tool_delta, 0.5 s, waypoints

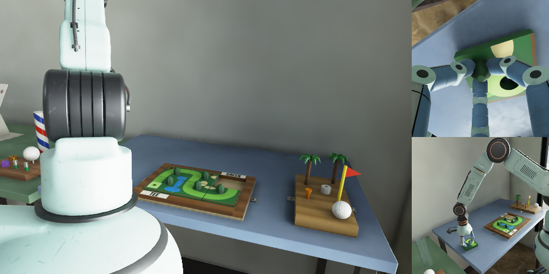R -384 375 935, 0 100 0, 98 0 20, 14, tips 0 -15 145, 14 8 146, -12 6 146. Base. Camera 410, 1 29 96, 100 -4 0

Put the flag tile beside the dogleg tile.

R482532452500500497509t500525484i466481472m533482470 B500500500
